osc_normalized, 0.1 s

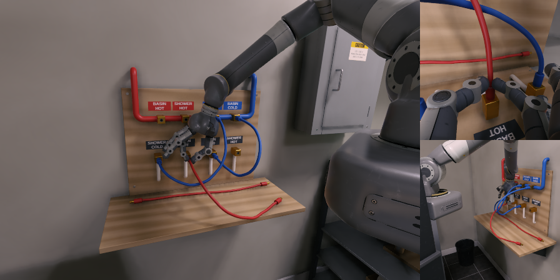R 650 -73 174, 26 23 -94, 52 79 34, 3, tips 0 -13 176, 30 95 176, 0 13 178, -30 94 177. Camera 111 441 435, 63 -73 -25, -75 -66 3

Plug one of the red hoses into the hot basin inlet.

[-0.025, 0.018, 0.000, 0.000, 0.000, 0.000, 1.00, 0.000, 0.000, 0.000, 0.000, 0.000, 0.000, 0.000, 0.000, 0.000, 0.000, 0.000, 0.000]
